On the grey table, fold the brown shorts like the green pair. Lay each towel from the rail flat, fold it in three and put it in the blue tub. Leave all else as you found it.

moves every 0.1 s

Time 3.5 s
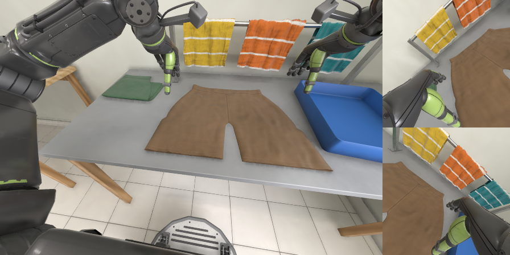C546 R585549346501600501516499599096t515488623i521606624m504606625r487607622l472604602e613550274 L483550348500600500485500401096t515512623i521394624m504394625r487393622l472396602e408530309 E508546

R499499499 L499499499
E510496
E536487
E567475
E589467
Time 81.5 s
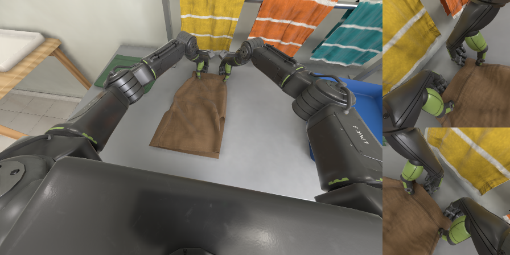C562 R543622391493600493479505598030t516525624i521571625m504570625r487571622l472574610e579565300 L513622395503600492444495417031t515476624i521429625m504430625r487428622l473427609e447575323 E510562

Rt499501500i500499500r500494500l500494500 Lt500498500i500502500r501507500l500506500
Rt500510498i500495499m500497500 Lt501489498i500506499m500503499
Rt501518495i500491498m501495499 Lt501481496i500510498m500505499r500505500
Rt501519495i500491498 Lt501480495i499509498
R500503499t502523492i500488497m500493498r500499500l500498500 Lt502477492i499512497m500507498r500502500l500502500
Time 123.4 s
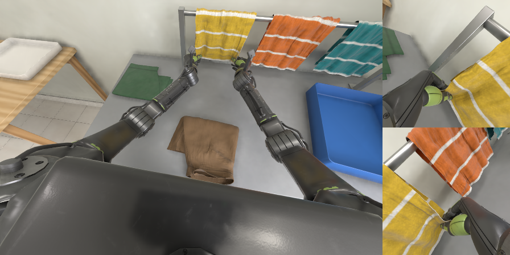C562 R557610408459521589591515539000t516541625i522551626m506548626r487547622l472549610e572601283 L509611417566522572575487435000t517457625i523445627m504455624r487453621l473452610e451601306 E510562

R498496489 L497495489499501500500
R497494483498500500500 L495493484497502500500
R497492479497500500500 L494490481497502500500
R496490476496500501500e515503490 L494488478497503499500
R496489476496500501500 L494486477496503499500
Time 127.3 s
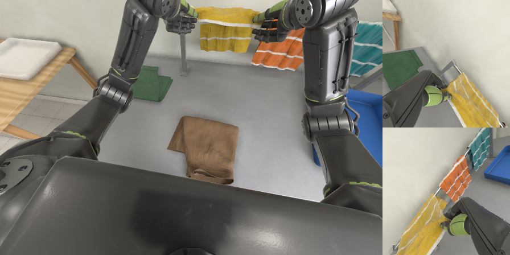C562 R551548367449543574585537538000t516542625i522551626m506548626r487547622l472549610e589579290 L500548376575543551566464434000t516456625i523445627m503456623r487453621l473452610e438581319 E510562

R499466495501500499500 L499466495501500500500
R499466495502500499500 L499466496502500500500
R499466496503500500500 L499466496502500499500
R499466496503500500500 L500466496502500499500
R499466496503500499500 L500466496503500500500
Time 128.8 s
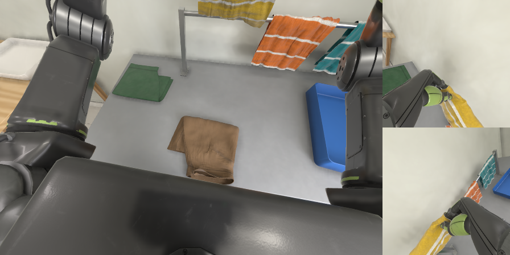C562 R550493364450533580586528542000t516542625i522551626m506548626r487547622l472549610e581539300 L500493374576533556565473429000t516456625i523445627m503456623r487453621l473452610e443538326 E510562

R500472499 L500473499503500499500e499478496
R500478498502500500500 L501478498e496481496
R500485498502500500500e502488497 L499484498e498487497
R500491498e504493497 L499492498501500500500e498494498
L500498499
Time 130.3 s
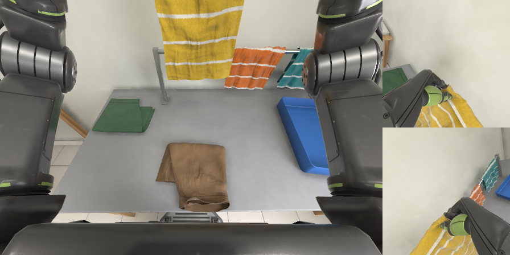C552 R527487369437531571578526557000t516542625i522551626m506548626r487547622l472549610e568534309 L476488370565531569576475440000t516456625i523445627m503456623r487453621l473452610e427532311 E500552

hold
hold
hold
hold
B499497500
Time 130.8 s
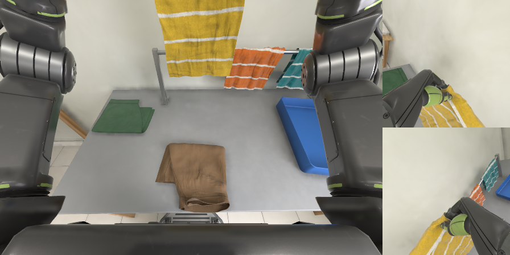C552 R527487369437531571578526557000t516542625i522551626m506548626r487547622l472549610e568534309 L476488370565531569576475440000t516456625i523445627m503456623r487453621l473452610e427532310 E500552

B498490500
B496479500
B493469501
B491460501
B489453500
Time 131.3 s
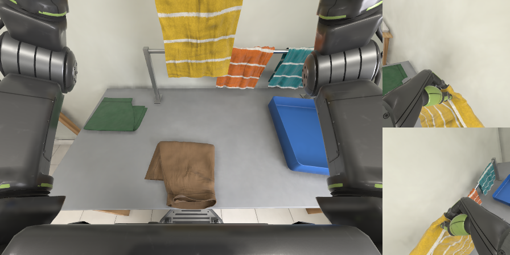C552 R527487369437531571578526557000t516542625i522551626m506548626r487547622l472549610e567534310 L477488369565531569576475440000t516456625i523445627m503456623r487453621l473452610e426532311 E500552

B488447500
B487443501
B487440501
L500499499 B487440501
B487442501
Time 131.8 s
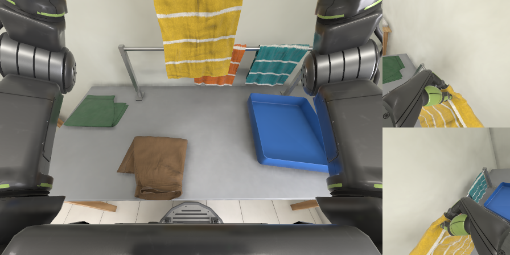C552 R527487369437531571578526557000t516542625i522551626m506548626r487547622l472549610e565534310 L476488370565531569576475440000t516456625i523445627m503456623r487453621l473452610e423532311 E500552

B487445500
B488449500
B490456501
B492464501
B494473500
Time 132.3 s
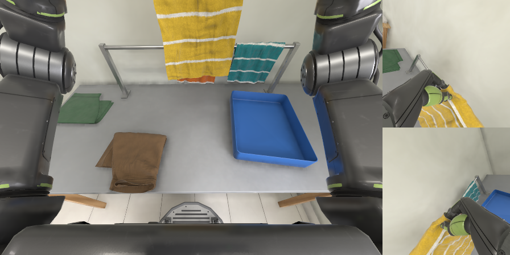C552 R526487369437531571577527557000t516542625i522551626m506548626r487547622l472549610e565534310 L475488370565532569576475440000t516456625i523445627m503456623r487453621l473452610e424532311 E500552

B497483500
B499493500
hold
hold
hold
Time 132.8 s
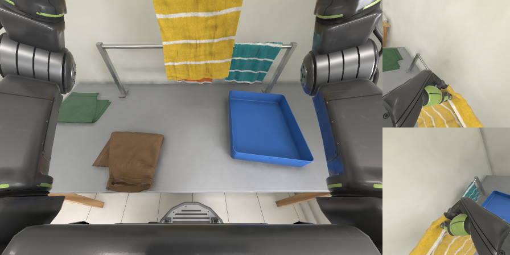C552 R526487369437531571578526557000t516542625i522551626m506548626r487547622l472549610e568534309 L475488370565531569576474440000t516456625i523445627m503456623r487453621l473452610e427532310 E500552

hold
hold
hold
hold
hold
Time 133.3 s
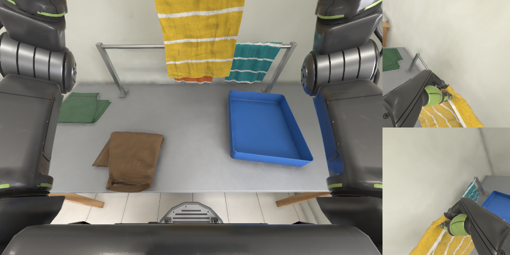C552 R527487369437531571578526557000t516542625i522551626m506548626r487547622l472549610e568534309 L476488370565532569576475440000t516456625i523445627m503456623r487453621l473452610e427532310 E500552

hold
R500501502 L500501503
R500504507 L500504508
R500507513499500500500 L500507513499500500500
R500510517 L499509517498500500500
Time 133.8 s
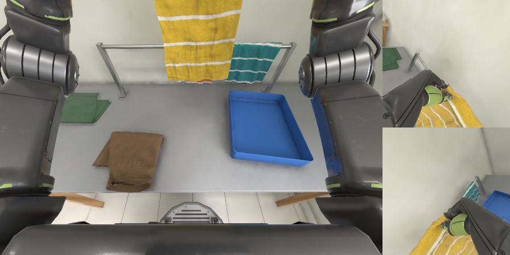C552 R527490374437532571577527557000t516542625i522551626m506548626r487547622l472549610e568536310 L476490374565532569576474441000t516456625i523445627m503456623r487453621l473452610e427533311 E500552

R500512520499500500500 L499512520
R500513521498500500500 L499513521499500500500
R500514520 L499514521498500499500
R500515519499501500500 L499514520
R500515519499501500500 L500515519499501500500
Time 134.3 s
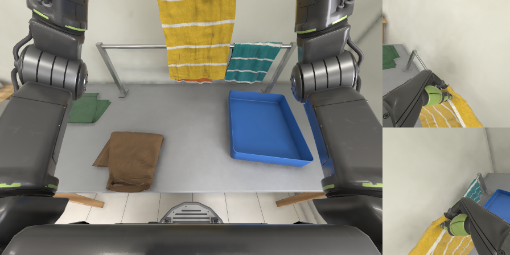C552 R527498386437534570578529556000t516542625i522551626m506548626r487547622l472549610e566540311 L475498387565534568576472441000t516456625i523445627m503456623r487453621l473452610e429537312 E500552

R500516519499500500500e504504500 L500515519499501500500
R500517518498500500500e507500499 L500516518498500500500
R501516517e503502500 L500516517
R501517516498500500500 L500517517498500500500
R501518516498500500500 L499518517498500500500
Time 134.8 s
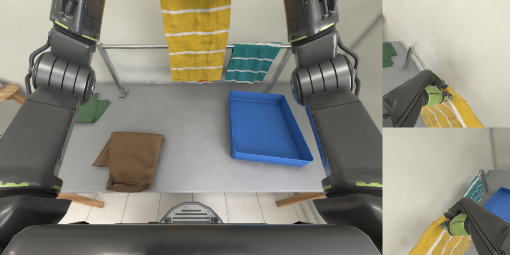C552 R527508396437537568578531555000t516542625i522551626m506548626r487547622l472549610e567542311 L476508397566537566575470442000t516456625i523445627m503456623r487453621l473452610e430541313 E500552

R499518516498500500500 L499518516498500500500
R499519515497500500500 L500519515497500500500
R500519514497500500500 L500519514496500500500
R501520514497500500500 L500520514497500500500
R501521513496501500500 L500520513497500500500e504502501
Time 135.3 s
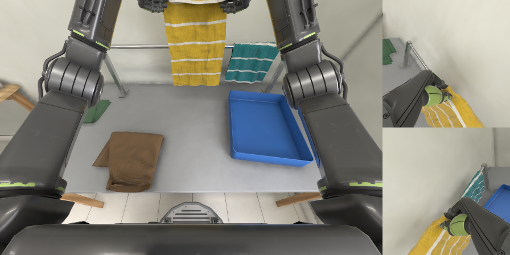C552 R527520405437541566578534553000t516542625i522551626m506548626r487547622l472549610e565545311 L476520407566541563575466443000t516456625i523445627m503456623r487453621l473452610e433544313 E500552

R500521513497501500500 L500521513497499500500
R500520511497500500500 L499520511497499500500
R500518509 L500519509
R500513507498500500500 L500514506498500500500
R500509504 L500509504
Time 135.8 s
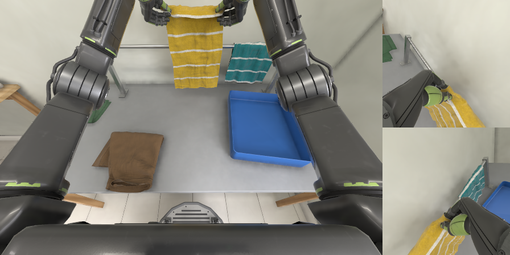C552 R527530411437544564578537551000t516542625i522551626m506548626r487547622l472549610e562548312 L476530412565544562576464446000t516456625i523445627m503456623r487453621l473452610e435547314 E500552

R500503500 L499503501
hold
hold
hold
R500499499 L500499498
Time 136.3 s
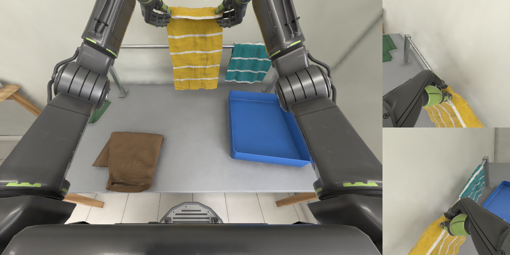C552 R527531412437544564578537551000t516542625i522551626m506548626r487547622l472549610e562548312 L476531413565544562576464446000t516456625i523445627m503456623r487453621l473452610e436547314 E500552

hold
hold
hold
hold
hold
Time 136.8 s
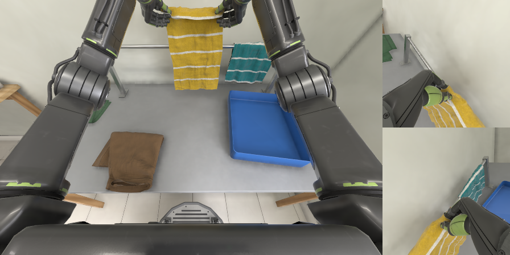C552 R527531412437544564578537551000t516542625i522551626m506548626r487547622l472549610e562548312 L476531413565544562576464446000t516456625i523445627m503456623r487453621l473452610e436547314 E500552

hold
hold
hold
hold
hold
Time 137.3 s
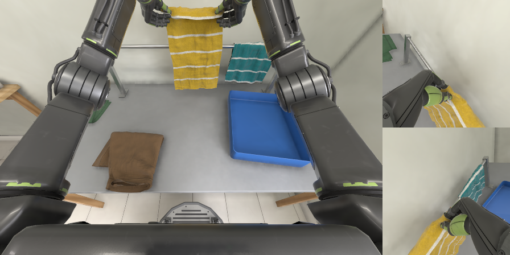C552 R527531412437544564578537551000t516542625i522551626m506548626r487547622l472549610e562548312 L476531413565544562576464446000t516456625i523445627m503456623r487453621l473452610e436547314 E500552

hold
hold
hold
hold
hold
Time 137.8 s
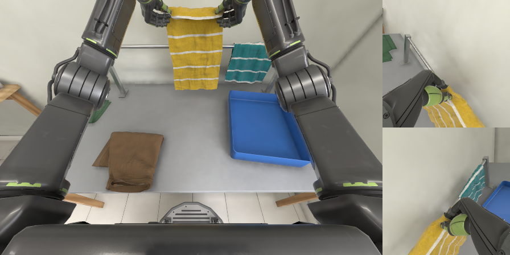C552 R527531412437544564578537551000t516542625i522551626m506548626r487547622l472549610e562548312 L476531413565544562576464446000t516456625i523445627m503456623r487453621l473452610e436547314 E500552

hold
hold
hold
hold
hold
